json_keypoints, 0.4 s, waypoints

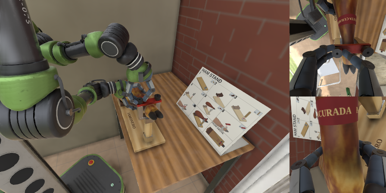R 408 -205 192, 58 -51 -64, -70 8 -70, 78, tips 0 -43 145, 12 50 147, -12 56 146. L 303 -300 306, 0 0 -100, 75 -66 0, 18, tips 0 19 145, 12 -15 146, -12 -17 147. Base. Camera -18 -585 646, 62 50 -61, 63 -78 0
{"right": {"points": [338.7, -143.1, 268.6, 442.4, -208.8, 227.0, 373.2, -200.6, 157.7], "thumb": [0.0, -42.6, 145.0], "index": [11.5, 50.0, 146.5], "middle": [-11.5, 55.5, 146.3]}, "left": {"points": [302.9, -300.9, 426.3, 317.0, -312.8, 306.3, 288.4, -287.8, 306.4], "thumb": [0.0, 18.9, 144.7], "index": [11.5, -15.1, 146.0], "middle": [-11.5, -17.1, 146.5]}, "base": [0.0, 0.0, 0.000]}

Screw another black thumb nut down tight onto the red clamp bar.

{"right": {"points": [337.3, -142.3, 274.4, 435.4, -207.5, 226.4, 375.9, -200.2, 168.0], "thumb": [0.0, -14.4, 139.1], "index": [11.5, 18.7, 142.7], "middle": [-11.5, 20.7, 143.3]}, "left": {"points": [302.2, -299.3, 427.9, 323.6, -299.2, 307.7, 278.4, -298.8, 308.2], "thumb": [0.0, 23.2, 144.9], "index": [11.5, -19.7, 146.1], "middle": [-11.5, -21.1, 146.8]}}
